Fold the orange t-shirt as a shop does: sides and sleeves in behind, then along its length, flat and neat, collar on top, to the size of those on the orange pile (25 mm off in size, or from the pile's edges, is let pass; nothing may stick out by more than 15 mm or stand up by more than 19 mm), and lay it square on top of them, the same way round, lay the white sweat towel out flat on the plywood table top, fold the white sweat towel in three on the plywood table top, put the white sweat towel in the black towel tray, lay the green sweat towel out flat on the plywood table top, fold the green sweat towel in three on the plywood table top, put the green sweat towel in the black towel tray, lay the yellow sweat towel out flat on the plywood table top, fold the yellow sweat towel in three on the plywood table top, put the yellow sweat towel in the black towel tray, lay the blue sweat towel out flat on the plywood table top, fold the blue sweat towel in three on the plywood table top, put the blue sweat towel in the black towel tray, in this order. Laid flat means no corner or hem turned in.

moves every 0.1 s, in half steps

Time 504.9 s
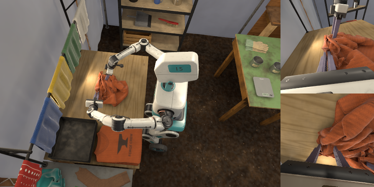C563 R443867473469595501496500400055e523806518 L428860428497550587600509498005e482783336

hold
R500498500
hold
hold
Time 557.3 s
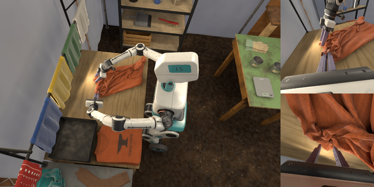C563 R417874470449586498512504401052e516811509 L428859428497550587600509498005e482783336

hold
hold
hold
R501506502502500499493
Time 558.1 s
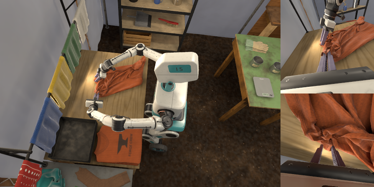C563 R417874470449586498512504401029e516811509 L428859427497550587600509498005e482783336

hold
hold
hold
R501504504500500500492
hold
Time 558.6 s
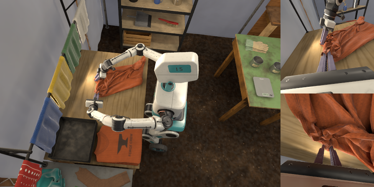C563 R417875470450586498512504401022e516811509 L428859427497549587600509498005e482783336

R501504502
hold
R501504502502500499493
hold
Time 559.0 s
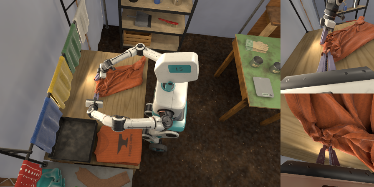C563 R417875470449586498512505401015e516811509 L428859428497550587600509498005e482783336

hold
hold
R501504502499500498494
hold
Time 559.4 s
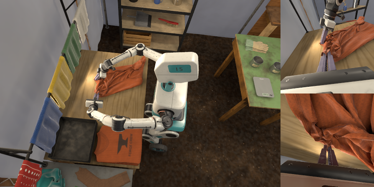C563 R417875470450586498512504401008e516811509 L428859428497550587600509498005e482783336

hold
hold
R500504500500500500495
hold
hold
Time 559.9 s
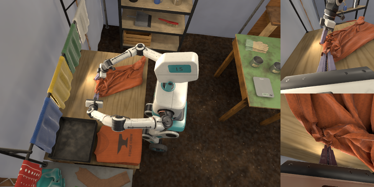C563 R417875470450586498512505401003e516811509 L428859428497550587600509498005e482783336

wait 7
R503492501
R503480503
R502468506500502500500e503478507
R505464507
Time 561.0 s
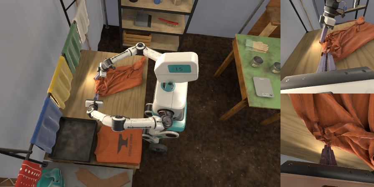C563 R418871471450586498512504401003e516809510 L428860428497550587600509498005e482783336

R506462510
R505462513499500498500
R506462515499502498500
R509464518501504497500
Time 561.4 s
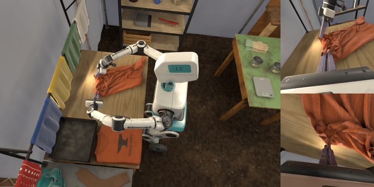C563 R419864473450587498511504401003e518805512 L428860428497550587600509498005e482783336

R511468522500506496500
R510468526500508496500
R512470530500508496500
R515470533500508496500
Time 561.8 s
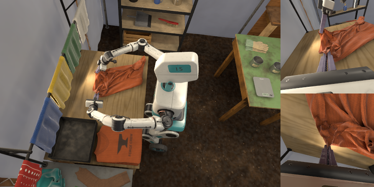C563 R422856479453588501506504400003e519802514 L428860428497549587600509498005e482783336

R516472539500508496500
R516476541500508496500
R516480541500508496500
R516482541499508496500e518484517
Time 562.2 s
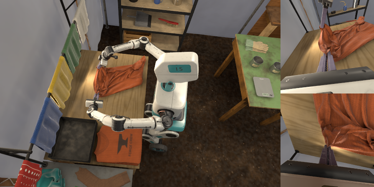C563 R425850487456590504500504400003e522799518 L428860428497550587600509498005e482783336

R515484542499508498500
R514488540501506497500
R514492535500506496500
R512494530
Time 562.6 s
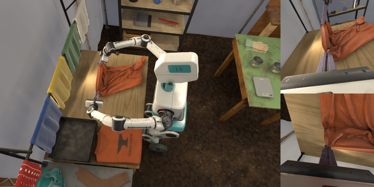C563 R428847495458591505495504400003e525797521 L428859428497549587600509498005e482784336

R507496519
R504498509502502499500
R499500503
hold
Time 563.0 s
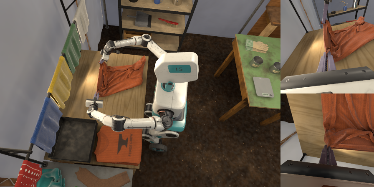C563 R429847498459591506494504400003e526797522 L428859428497549587600509498005e482784336

hold
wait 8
R502508499 L499506498
R500516496 L497510499
R499524492 L496514501
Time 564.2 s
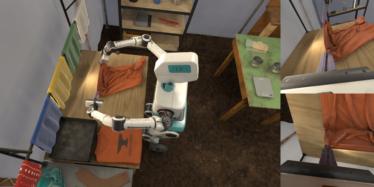C563 R429848497459591506494504400003e526798521 L428861428497549587600509498005e482784336

R499528487 L494516502
R499528487 L493516503
R499526487 L494516502
R499522487 L494514502
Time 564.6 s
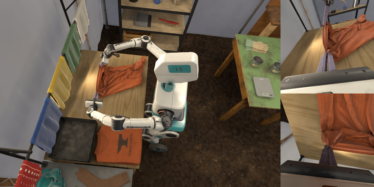C563 R429854495459591506494504400003e525800521 L427864429497549587600509498005e481788338

R498518490 L496512501
hold
L498500501
R502500499
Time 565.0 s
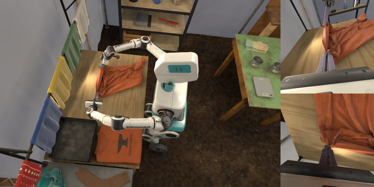C563 R429857493459591506494504400003e525801520 L426865429497549587600509498005e481789339

hold
L500500500500500500517
hold
hold
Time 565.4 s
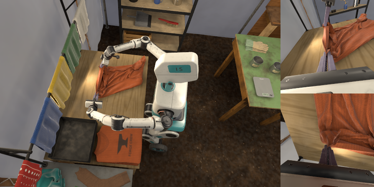C563 R429857493459591506494504400003e525801521 L426865429497549587600509498011e481789339

hold
hold
hold
hold
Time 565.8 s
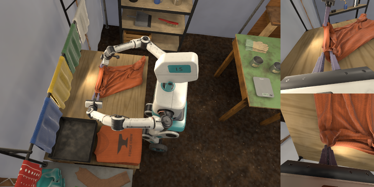C563 R429857493459591506494504400003e525801521 L426865429497549587600509498022e481789339

hold
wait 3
L501494487
L502486473500500500503
L503476464
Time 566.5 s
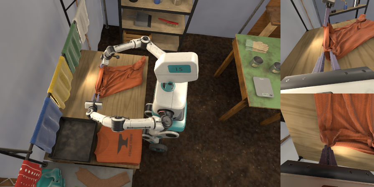C563 R429857493459591506494504400003e525801521 L426863425497549587600509498022e481788337

L505472464500500500506
L506468467
L512464471500500500503
L517458474
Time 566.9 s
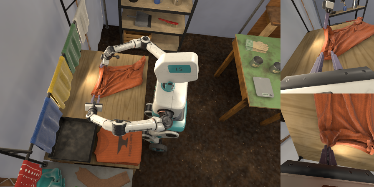C563 R429857493459591506494504400003e525801521 L428857419497549587600509499031e484782329

L519456477500500500503
L523456482
L524456486
L524460490
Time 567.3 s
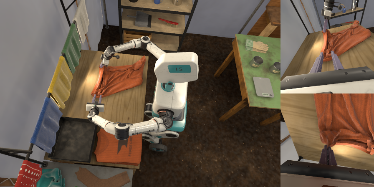C563 R429857493459591506494504400003e525801521 L433846414496549587600509499034e489774321

L519468494
L512482497
L504494500502502499503
hold
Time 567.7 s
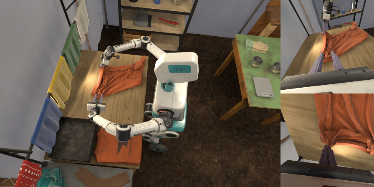C563 R429857493459591506494504400003e525801521 L435843414497549587600509499034e491771319

hold
hold
hold
hold
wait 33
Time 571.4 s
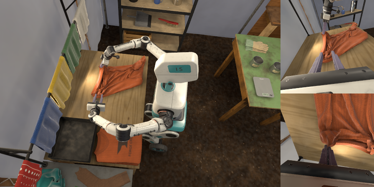C563 R429857493459591506494504400003e525801521 L435843414497549587600509498037e491771319

L498500501496498506500
L495500504493498514500
L496500506492498516500
L496500506492496518500
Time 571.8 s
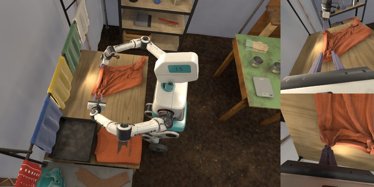C563 R429857493459591506494504400003e525801521 L434843415491552585598518499037e492769319

L496502506491496521500
L494500507489496522500
L495500509490496523500
L495502509490496523500
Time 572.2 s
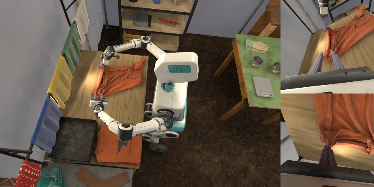C563 R429857493459591506494504400003e525801521 L434843417479556580594535500037e493766318

L495502509489496526500
L496504510487496527500
L496506512488494529500
L494504513488494529500
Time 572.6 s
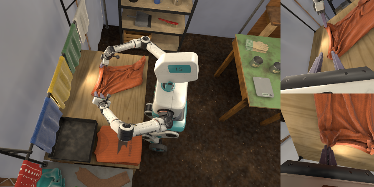C563 R429857493459591506494504400003e525801521 L432844419464557574584554500037e494765318

L496506510486494529500
L496506512485494528500e490520496
L497506514484494519500e489510511
L498510512483494507497
